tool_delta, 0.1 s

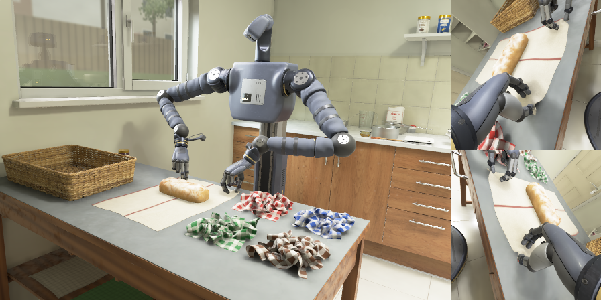R -170 449 1506, 1 100 -1, 13 -1 -99, 20, tips 15 31 123, 23 67 125, 6 66 124, -10 40 64, -21 39 59. L 48 449 1341, -1 100 0, 97 1 23, 22, tips 15 -31 123, 24 -68 125, 6 -68 125, -10 -41 65, -22 -40 59. Base. Camera 463, 1 21 98, 100 -4 0

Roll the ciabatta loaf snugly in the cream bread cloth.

R499500503500500500480t502523492i499489497m499490497r500500497l501500497 L499502505499500500478t502484495i499509498m500509497r500500497l501500497 B500500500
